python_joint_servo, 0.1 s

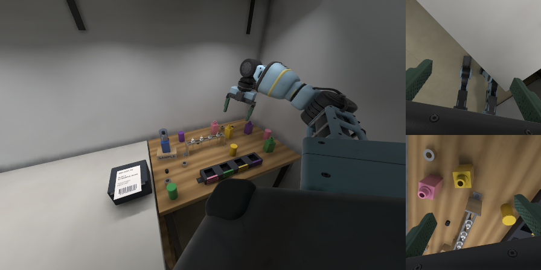R joints 106 95 -59 78 95 -100 76, 378 -683 161, 13 9 -99, -99 4 -13, 110. L joints 152 34 -90 105 119 -99 73, 442 134 272, 0 0 -100, 0 -100 0, 110. Torso joints 337. Head -57 34. Camera 184 -74 456, 45 -69 -57, -84 -54 0
right.servo_j([1.851, 1.659, -1.024, 1.355, 1.666, -1.739, 1.331])
right.gripper.move(0.110)
left.servo_j([2.650, 0.596, -1.571, 1.827, 2.069, -1.736, 1.276])
left.gripper.move(0.110)
torso.move(0.337)
head.move(-1.000, 0.601)

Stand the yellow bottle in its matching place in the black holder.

right.servo_j([1.881, 1.608, -1.066, 1.307, 1.616, -1.756, 1.370])
left.servo_j([2.652, 0.595, -1.570, 1.826, 2.071, -1.738, 1.276])
torso.move(0.336)
head.move(-0.999, 0.601)
